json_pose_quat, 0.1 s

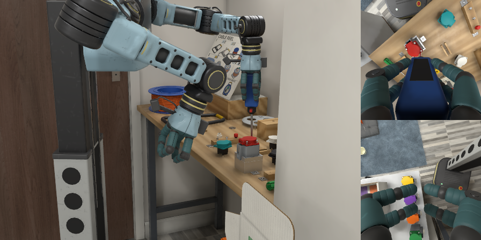R 202 -375 195, -43 -10 -90, -23 97 0, 9, tips 19 -13 109, 19 12 109, -19 13 109, -19 -13 109. L 440 94 247, 3 -2 -100, 20 98 -1, 32, tips 19 25 130, 19 -24 130, -19 -25 130, -19 26 131. Base. Camera 293 -1351 575, -6 96 -28, 100 6 -1
{"right": {"position": [0.202, -0.375, 0.195], "rotation": [0.223, 0.113, -0.968, 0.026], "gripper": 0.009, "thumb": [0.019, -0.013, 0.109], "index": [0.019, 0.012, 0.109], "middle": [-0.019, 0.013, 0.109], "ring": [-0.019, -0.013, 0.109]}, "left": {"position": [0.440, 0.094, 0.247], "rotation": [0.014, 0.101, 0.995, -0.007], "gripper": 0.032, "thumb": [0.019, 0.025, 0.130], "index": [0.019, -0.024, 0.130], "middle": [-0.019, -0.025, 0.130], "ring": [-0.019, 0.026, 0.131]}, "base": [0.000, 0.000, 0.000]}

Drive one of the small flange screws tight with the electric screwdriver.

{"right": {"position": [0.202, -0.374, 0.196], "index": [0.019, 0.013, 0.109]}, "left": {"position": [0.446, 0.095, 0.243], "rotation": [-0.005, 0.102, 0.995, -0.011], "gripper": 0.017, "thumb": [0.018, 0.002, 0.123], "index": [0.022, 0.012, 0.112], "middle": [-0.016, 0.013, 0.109], "ring": [-0.016, -0.013, 0.111]}}
